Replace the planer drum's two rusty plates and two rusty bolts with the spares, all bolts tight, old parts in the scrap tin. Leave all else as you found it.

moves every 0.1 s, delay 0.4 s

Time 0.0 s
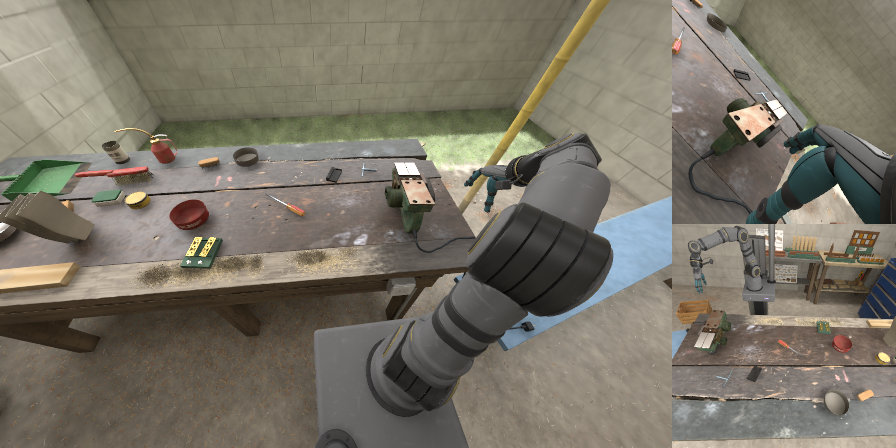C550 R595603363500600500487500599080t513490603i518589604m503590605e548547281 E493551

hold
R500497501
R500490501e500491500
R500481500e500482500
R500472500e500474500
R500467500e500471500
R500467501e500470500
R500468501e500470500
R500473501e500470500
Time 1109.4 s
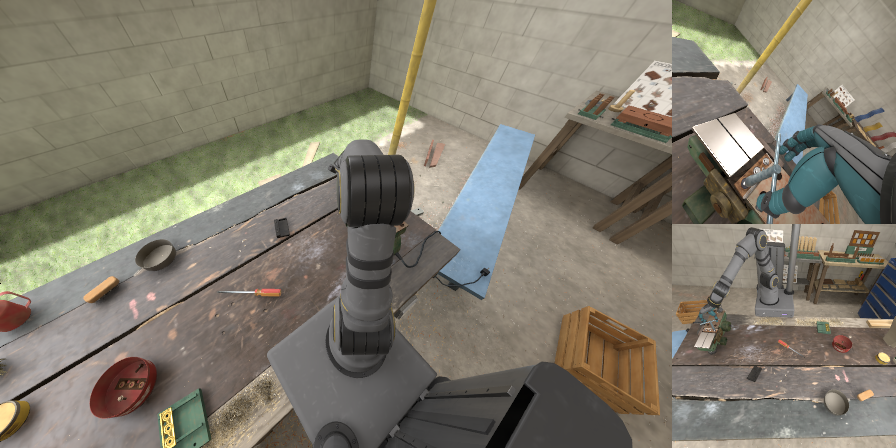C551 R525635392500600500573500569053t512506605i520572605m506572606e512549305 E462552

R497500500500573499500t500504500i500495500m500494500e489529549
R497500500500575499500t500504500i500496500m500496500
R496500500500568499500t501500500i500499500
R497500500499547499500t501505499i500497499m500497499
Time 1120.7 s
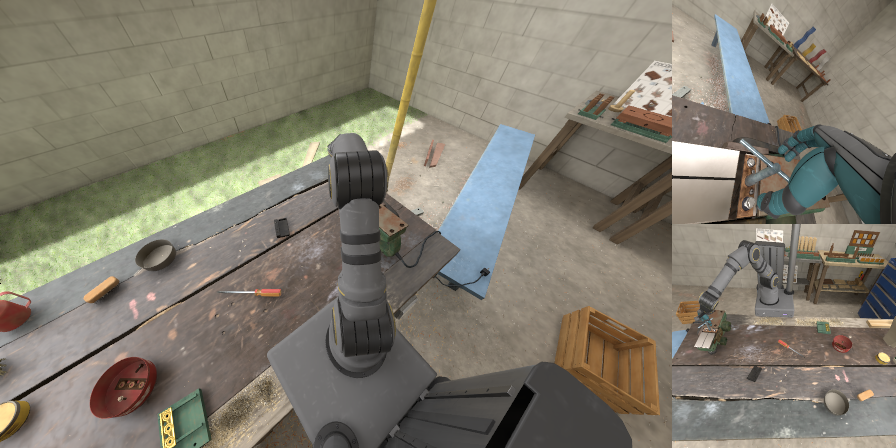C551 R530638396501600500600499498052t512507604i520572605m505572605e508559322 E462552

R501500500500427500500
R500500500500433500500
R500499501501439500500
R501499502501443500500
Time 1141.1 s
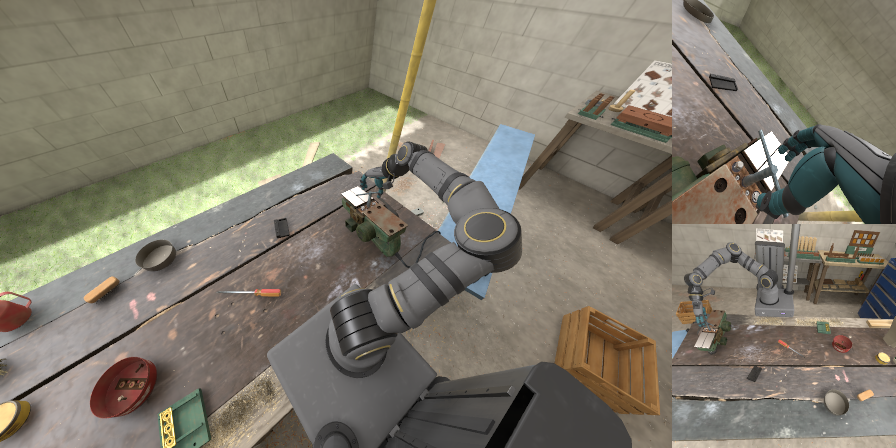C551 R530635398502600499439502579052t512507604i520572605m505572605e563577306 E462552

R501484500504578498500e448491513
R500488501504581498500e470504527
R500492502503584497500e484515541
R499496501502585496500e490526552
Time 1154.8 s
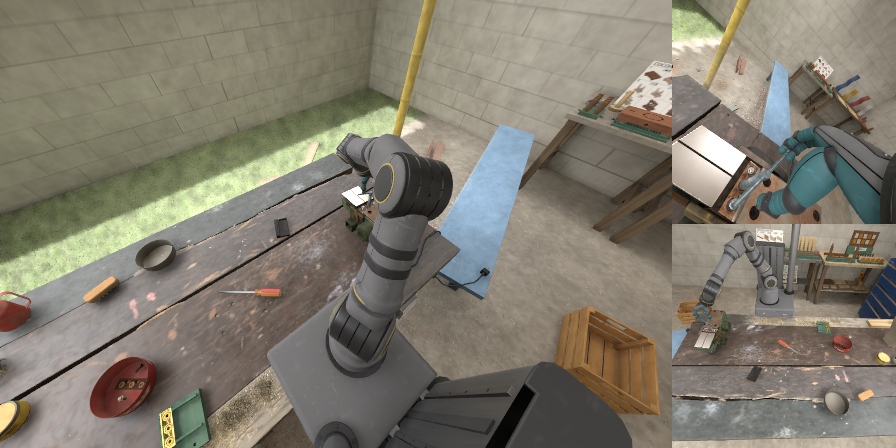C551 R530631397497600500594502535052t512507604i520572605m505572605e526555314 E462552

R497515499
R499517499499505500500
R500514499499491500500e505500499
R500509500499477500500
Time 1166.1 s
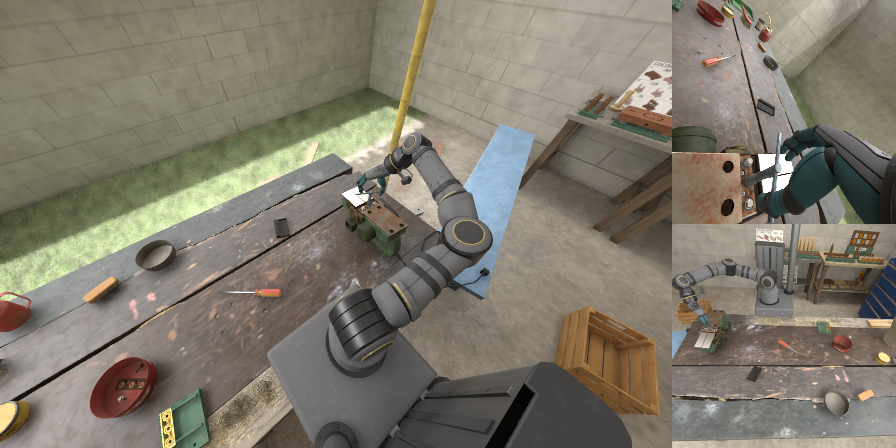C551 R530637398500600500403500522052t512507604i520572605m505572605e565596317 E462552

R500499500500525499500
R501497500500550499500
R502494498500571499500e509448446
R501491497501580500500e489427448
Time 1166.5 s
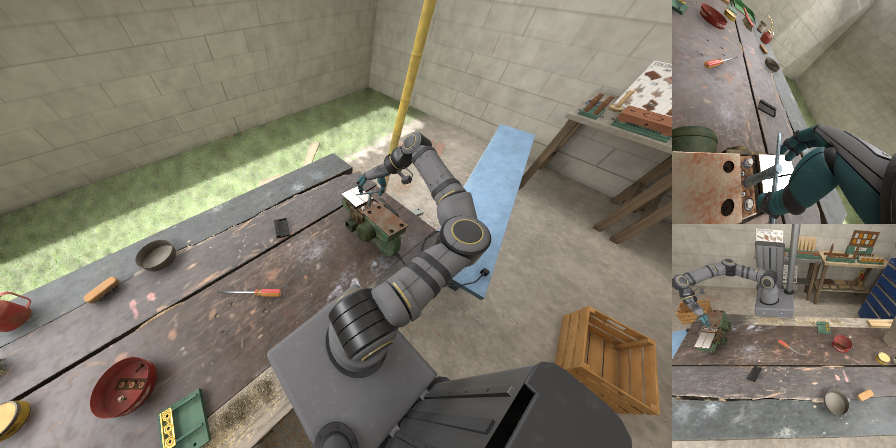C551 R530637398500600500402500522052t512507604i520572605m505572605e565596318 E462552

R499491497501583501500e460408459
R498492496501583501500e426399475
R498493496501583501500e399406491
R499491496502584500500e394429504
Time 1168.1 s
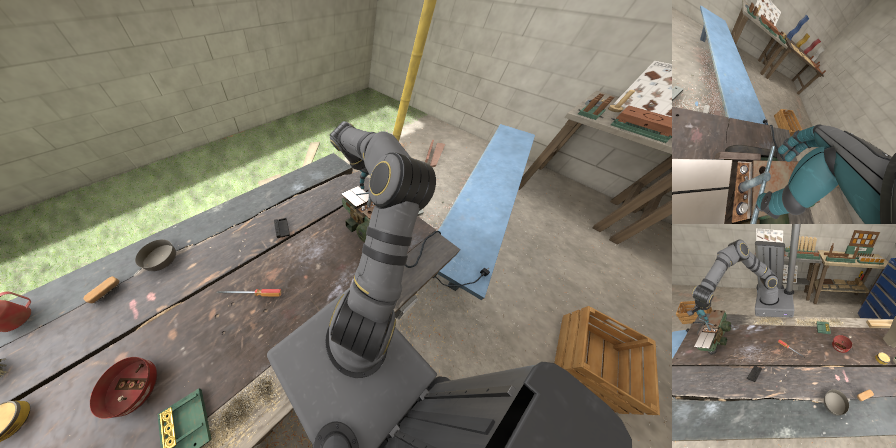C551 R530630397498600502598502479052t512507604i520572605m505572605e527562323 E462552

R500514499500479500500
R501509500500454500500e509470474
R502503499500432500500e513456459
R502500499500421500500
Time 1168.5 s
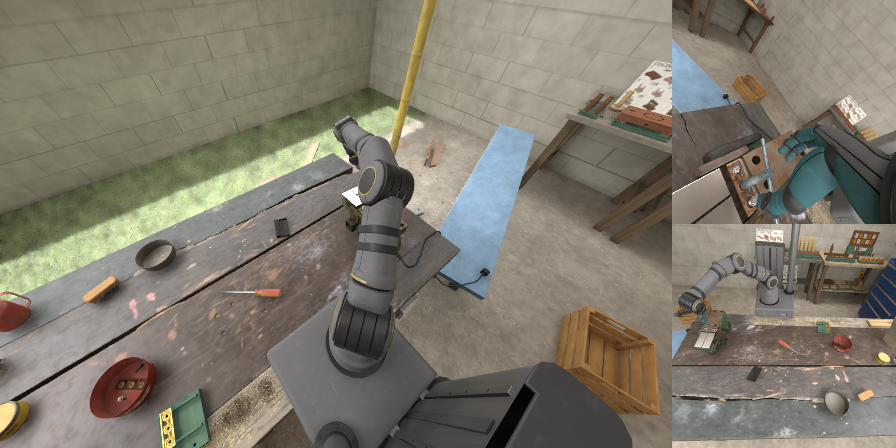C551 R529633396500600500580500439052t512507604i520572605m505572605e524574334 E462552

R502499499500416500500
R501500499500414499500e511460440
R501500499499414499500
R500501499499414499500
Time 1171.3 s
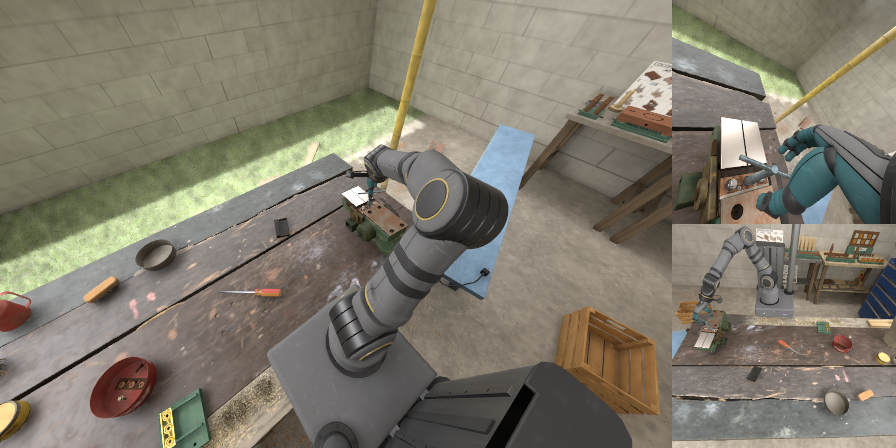C551 R530633396499600496535504594052t512507604i520572605m505572605e540554301 E462552

R496500499499587497500
R495501499498586498500
R495505498497570498500
R495509498498546499500
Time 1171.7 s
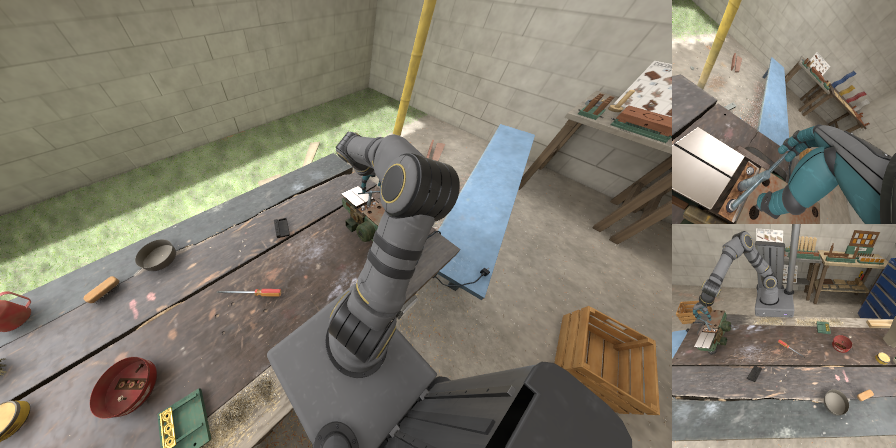C551 R530631397498600501595502531052t512507604i520572605m505572605e530555313 E462552

R497514498498523499500
R499517499
R499515499e503508505
R500510500
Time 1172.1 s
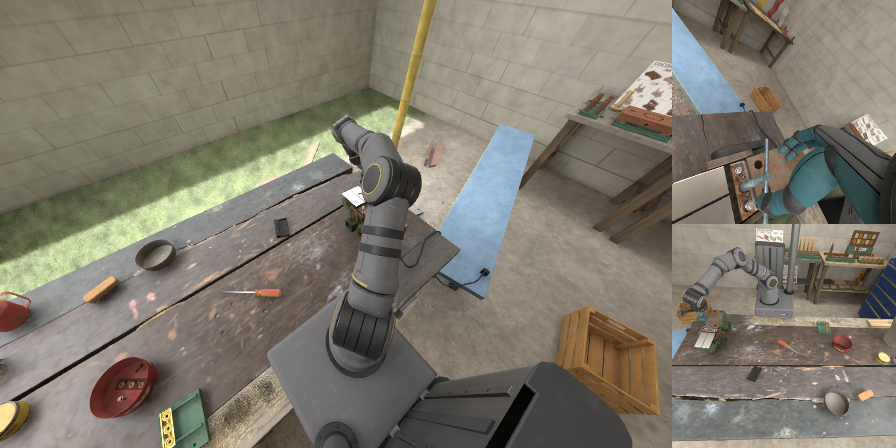C551 R530631396499600501587501450052t512507604i520572605m505572605e525569330 E462552

R500505500
hold
hold
hold
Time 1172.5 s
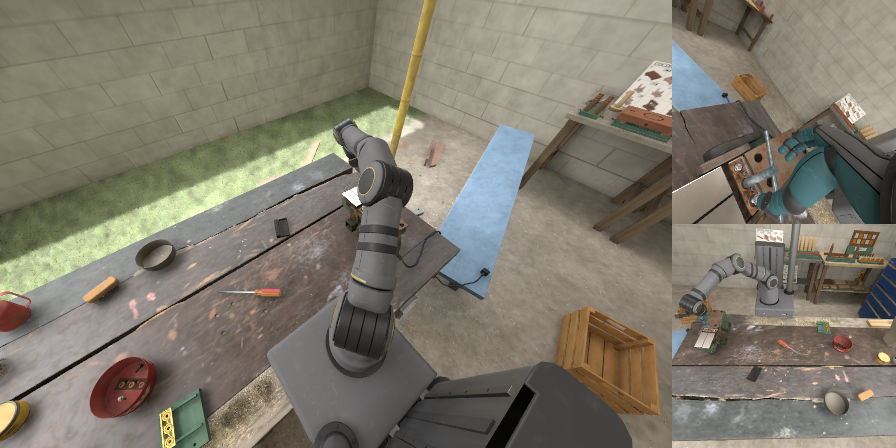C551 R529635396500600500579500439052t512507604i520572605m505572605e524574335 E462552

R500500500500496500500
R500500500500476500500
R501499500500451500500e509466471
R502499500500431500500
R502498499500420500500
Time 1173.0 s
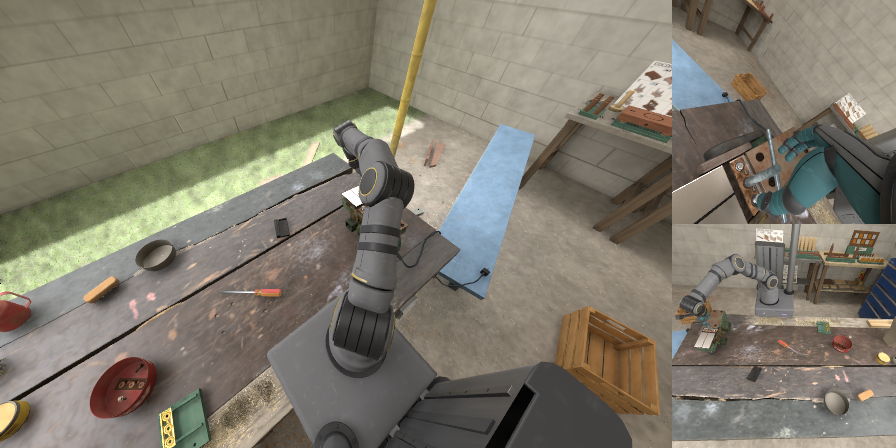C551 R529636396500600500579500439052t512507604i520572605m505572605e524575335 E462552

R502499499500416500500e514454441
R501499499500415500500
R501500499500414499500
R500500499500414499500e518480449
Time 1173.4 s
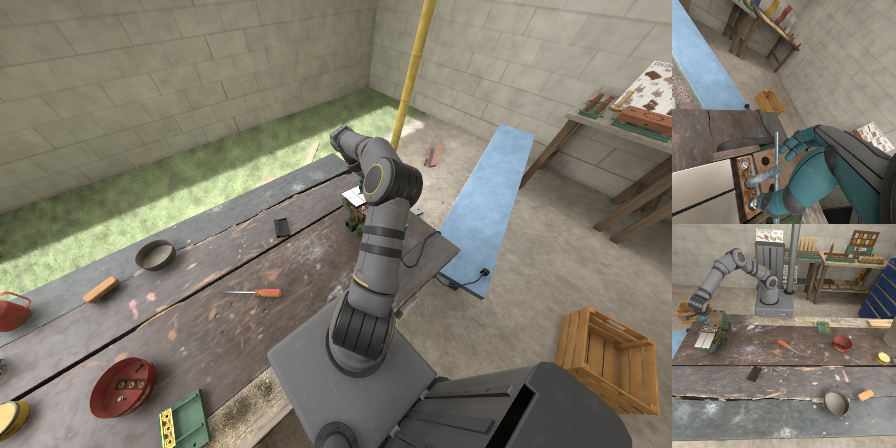C551 R530636396500600500596500472052t512507604i520572605m505572605e526568329 E462552

R500501500500415500500
R500501501500417500500
R501499504501418501500e591549478
R502495506503419502500e604580488
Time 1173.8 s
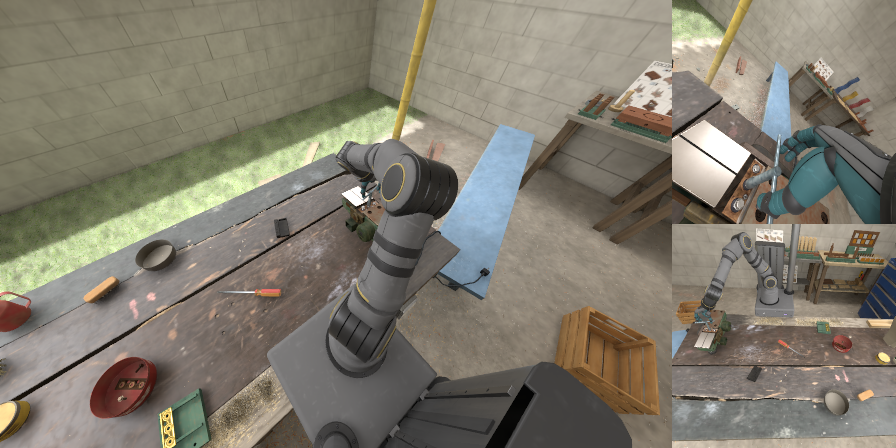C551 R531636397499600500583501556052t512507604i520572605m505572605e530555312 E462552

R503492506503418503500e595601501
R504492505503417503500e566604519
R502496503502415503500e533593539
R500500502500415503500e503573554
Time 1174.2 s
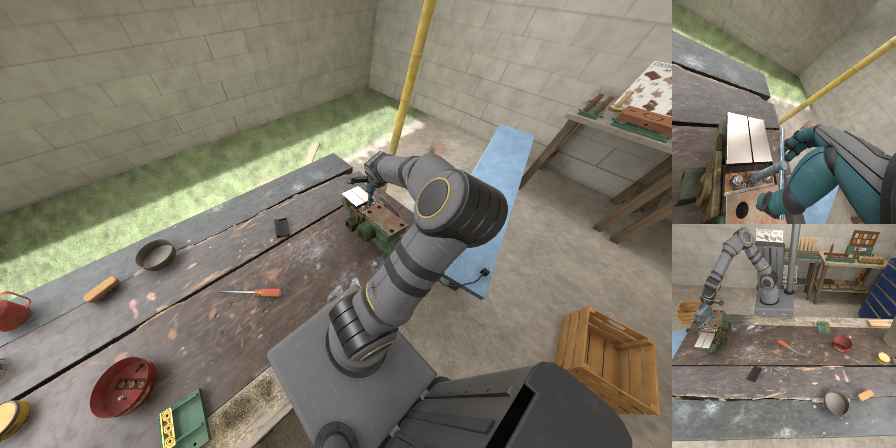C551 R530638396501600496509504599052t512507604i520572605m505572605e544556302 E462552

R498502501500433504500
hold
R498501499499500502500
R500499498499537500500
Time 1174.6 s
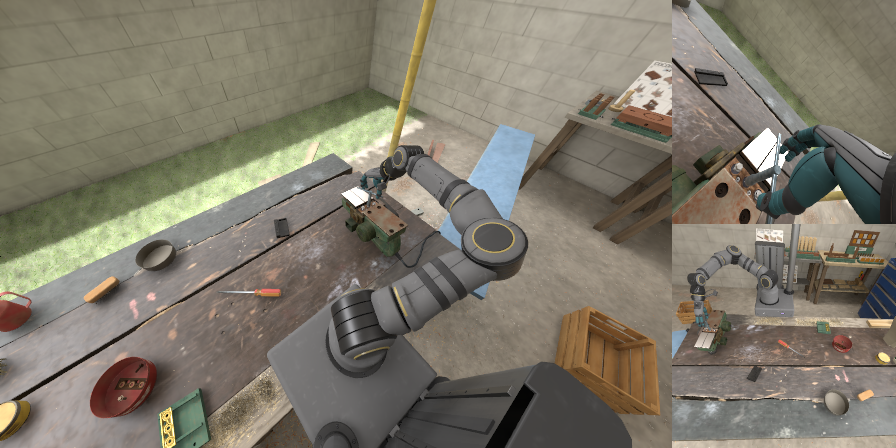C551 R530636398503600499431503573052t512507604i520572605m505572605e568585305 E462552

R501495498499564500500e510457452
R501492497500578500500e496434448
R500491497501582501500e469413457
R499491497501583501500e437400471
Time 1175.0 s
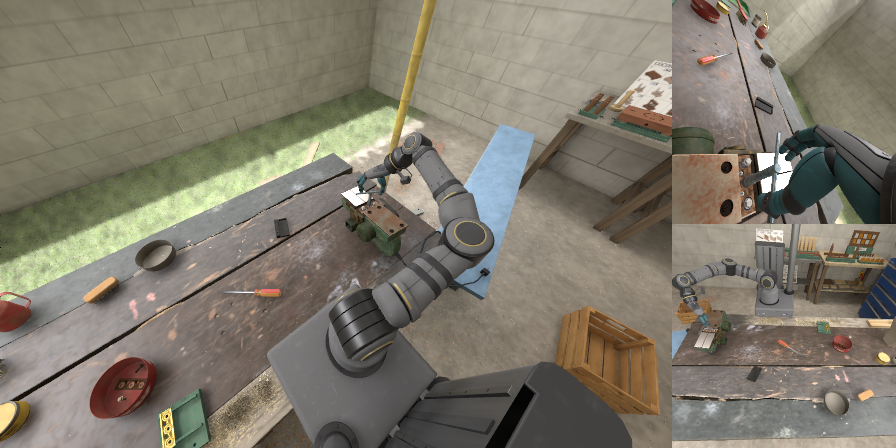C551 R530636398500600501404500527052t512507604i520572605m505572605e566596316 E462552

R498493496501583501500e407402488
R499492497502584501500e395421502
R500490498503585500500e407450513
R501488499504586499500e434478524
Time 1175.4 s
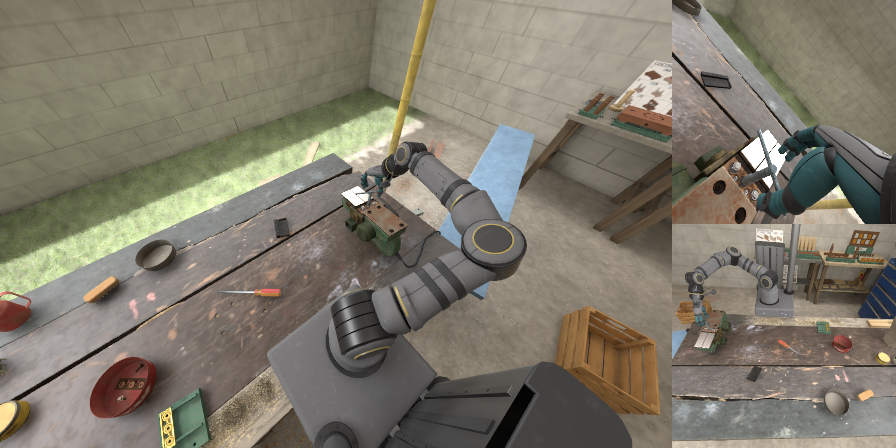C551 R531634398502600499444503583052t512507604i520572605m505572605e566579303 E462552

R501489500504587498500e461501537
R499492501503587497500e478517549
R498496501502587497500e485530559
R496499500500587497500e486540564
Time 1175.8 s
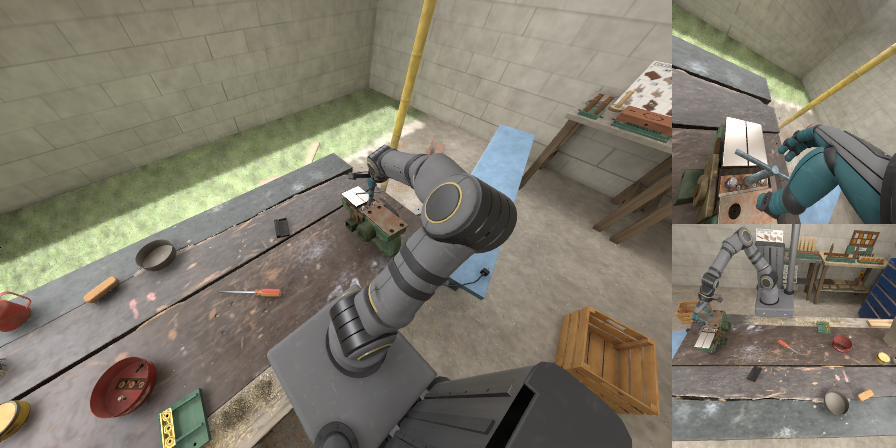C551 R530633396500600496527504596052t512507604i520572605m505572605e540554302 E462552

R496501499499587498500e485548564
R495502498498586498500
R495505498497568498500
R496509498497543499500
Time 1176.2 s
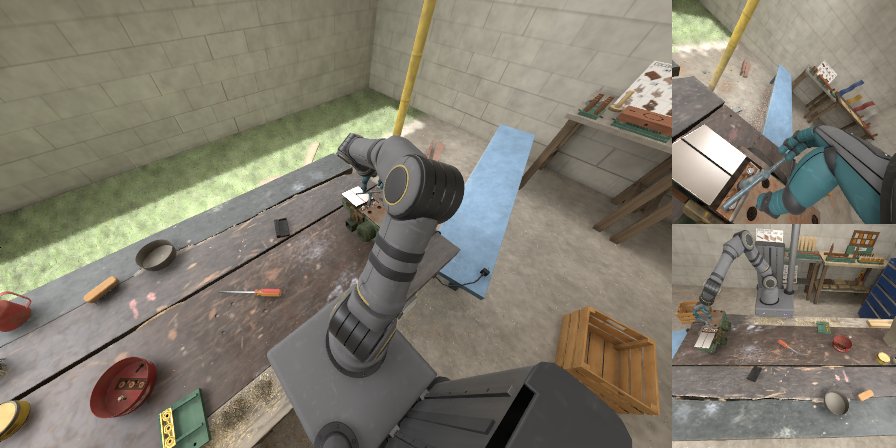C551 R531631396498600500592502539052t512507604i520572605m505572605e530555313 E462552

R497514498498521499500e490518516
R498517499499507500500e495509507
R499515499500485500500e499491494
R501510500500459500500e505473478
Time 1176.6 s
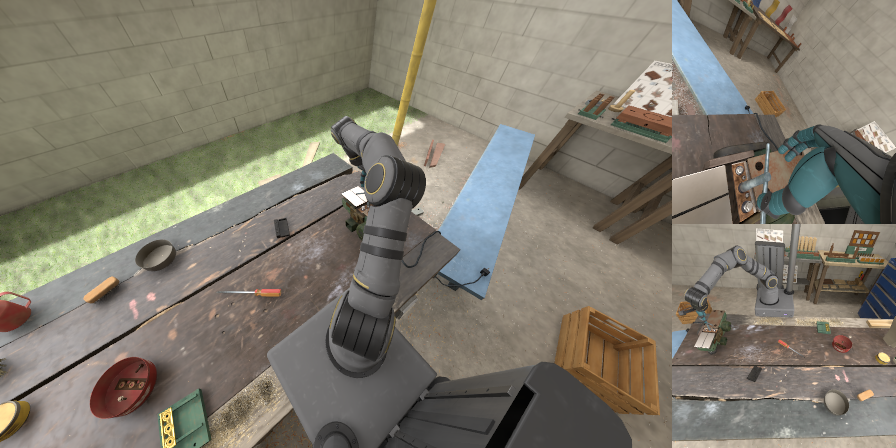C551 R530631396499600502589501454052t512507604i520572605m505572605e525569331 E462552

R502504499500436500500e510458461
R502501499500422500500e512452450
R502499499500417500500
R501499499500415499500
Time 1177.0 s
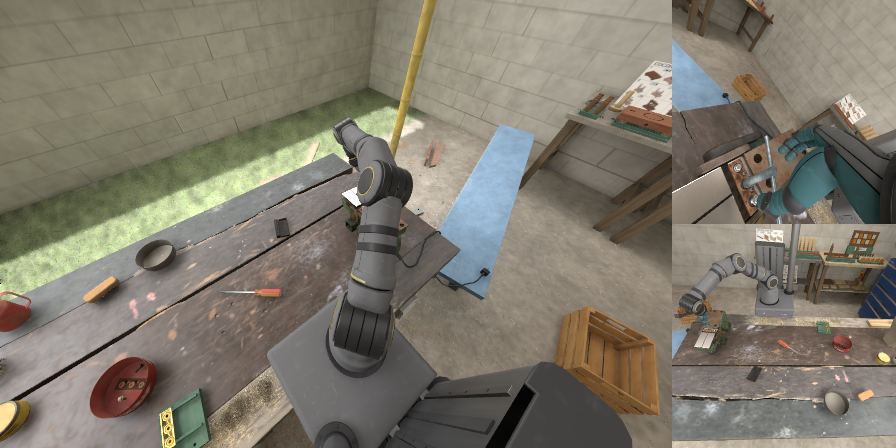C551 R529635396500600500581500441052t512507604i520572605m505572605e523573334 E462552

R501500499500414499500e509466442
R500500499500414499500
R500501500499415500500
R500501501500418500500e549506469
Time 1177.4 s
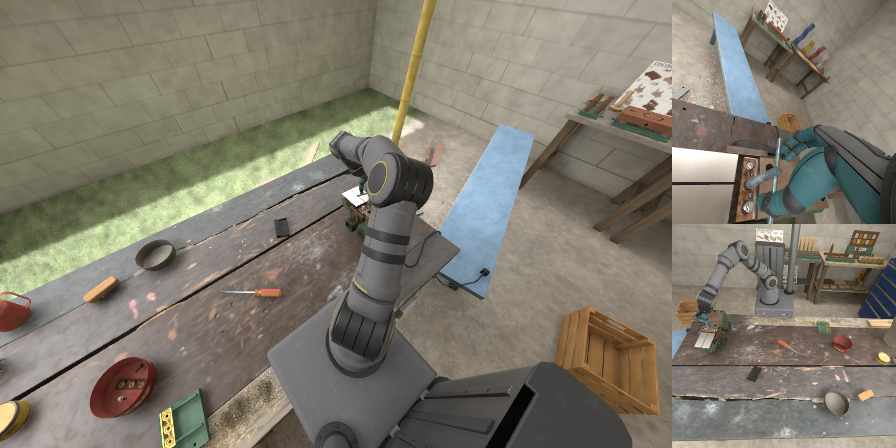C551 R530636396499600500600501508052t512507604i520572605m505572605e527561322 E462552

R500500503501420501500
R502496505503422501500
R503492506504422502500
R503491506503420503500
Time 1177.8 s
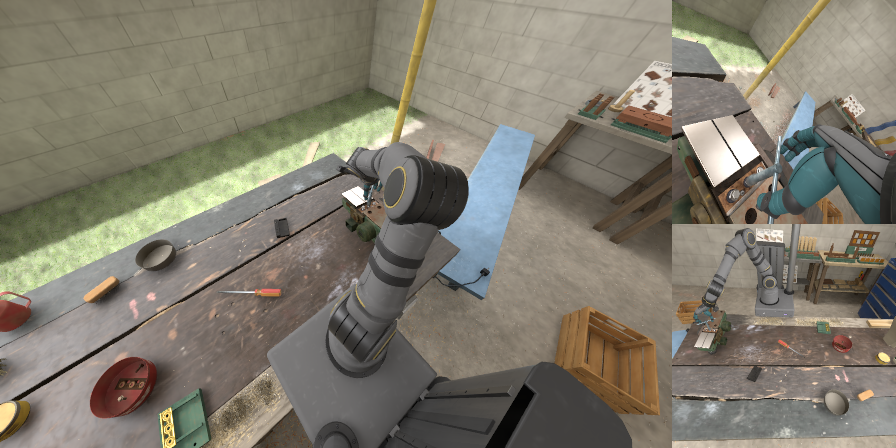C551 R530637396500600498556502583052t512507604i520572605m505572605e530552306 E462552

R503494505502417503500
R501498503500415503500e522587547
R499501501500423504500
R498502500499445504500
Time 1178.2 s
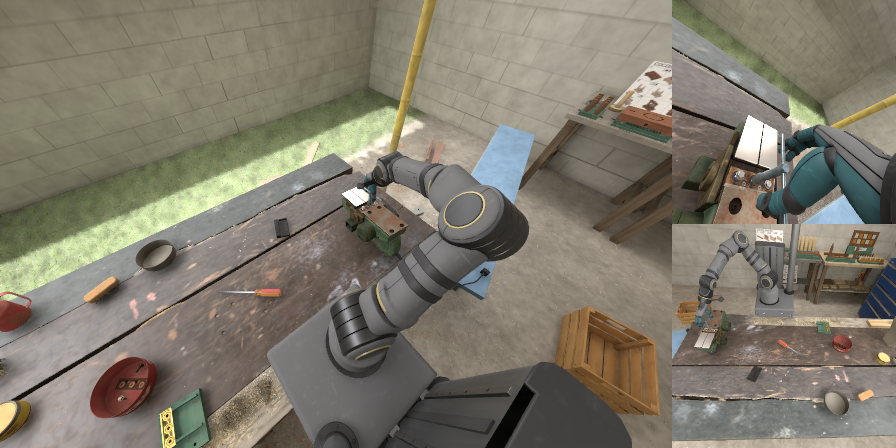C551 R529638396502600497477504597052t512507604i520572605m505572605e555564301 E462552

R498502499499469503500
hold
hold
hold
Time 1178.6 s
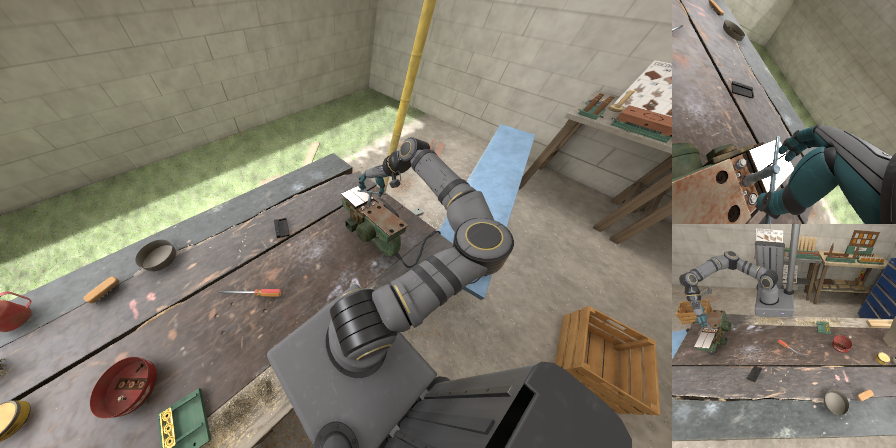C551 R530636398503600500412502547052t512507604i520572605m505572605e567590311 E462552

hold
hold
R500499500500525500500
R501497500500550499500e514472459
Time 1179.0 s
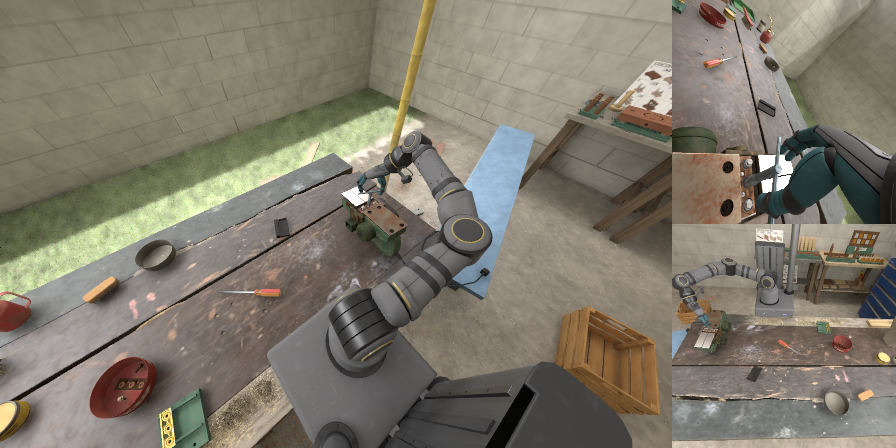C551 R530636398500600500402500522052t512507604i520572605m505572605e565595318 E462552

R502494499500571499500
R501491497501580500500
R500491497501583501500
R499492496501583501500
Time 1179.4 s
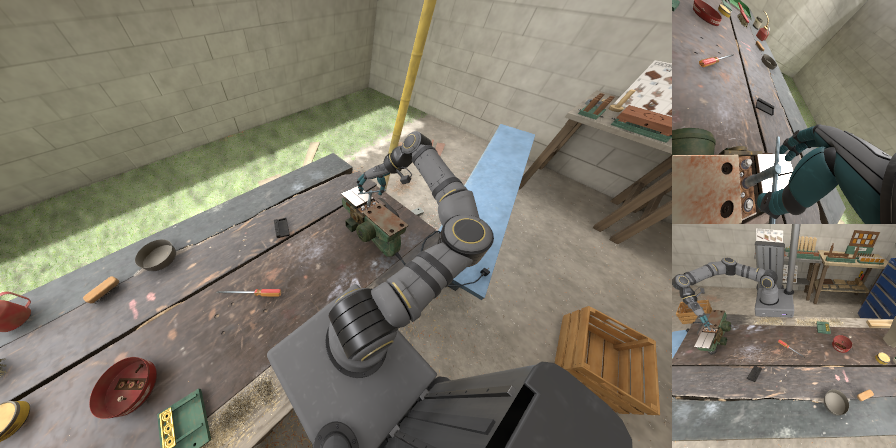C551 R530636398500600500405501531052t512507604i520572605m505572605e565595317 E462552

R499493496501583501500e397408491
R499490497502584500500e393431504
R500488498503585499500e413461514
R500487500504587498500e443486525
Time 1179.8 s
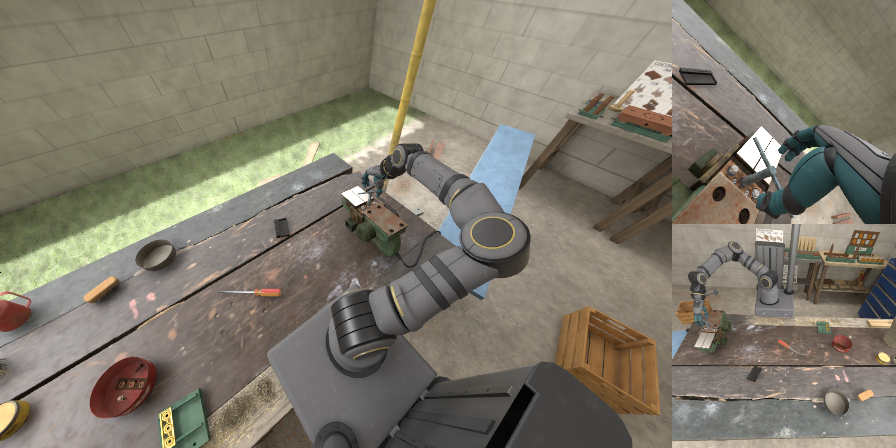C551 R530633398502600498457503590052t512507604i520572605m505572605e564576303 E462552

R500489501504587497500e468506538
R500493501503587496500e483520551
R498497500502587496500e488532559
R497499500500587497500
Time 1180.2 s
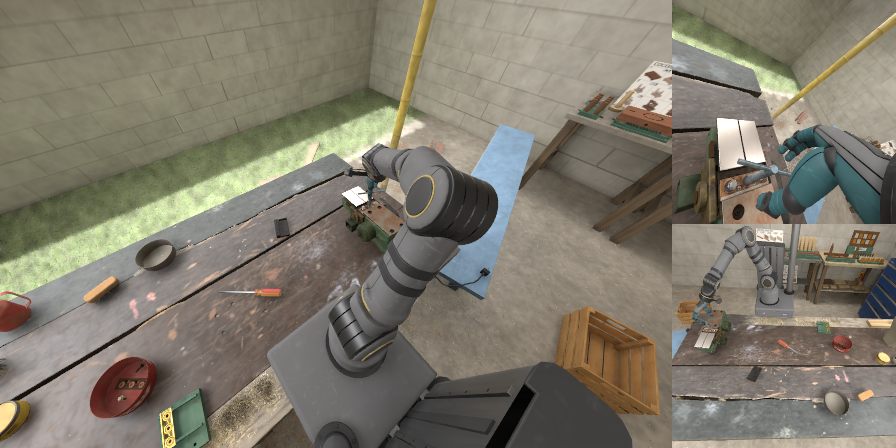C551 R530633396499600496541505591052t512507604i520572605m505572605e536552302 E462552

R496500499499587497500
R495501499498584498500
R495505498498563498500
R496510498498538499500
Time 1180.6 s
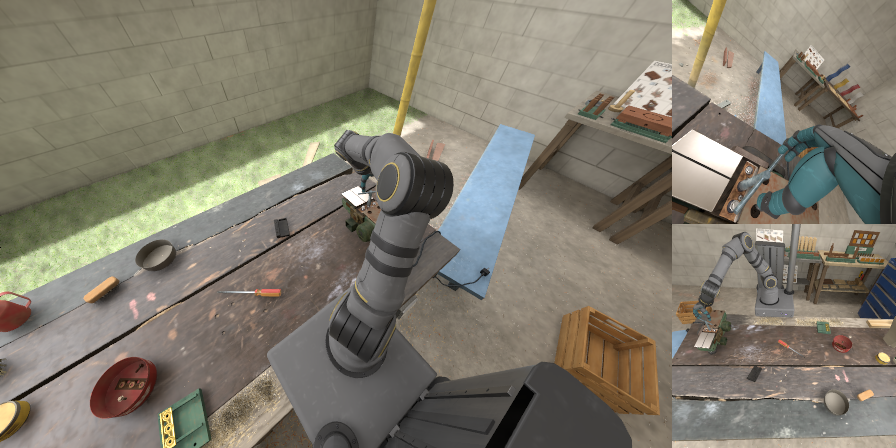C551 R530630396498600500597502524052t512507604i520572605m505572605e528555314 E462552

R498514498e500518514
R499517499499504500500
R500514500499480500500
R501509500500454500500
